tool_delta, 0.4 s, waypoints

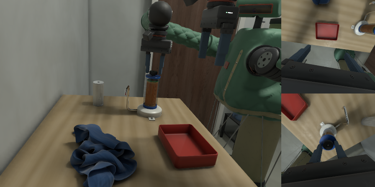R 65 155 746, 0 100 -1, -96 0 28, 41. L 191 58 516, 0 100 0, -4 0 100, 110. Base. Camera 339, 3 32 95, 100 -8 0

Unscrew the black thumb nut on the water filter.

R501501501500500565500 L501499501500500500500 B500500500
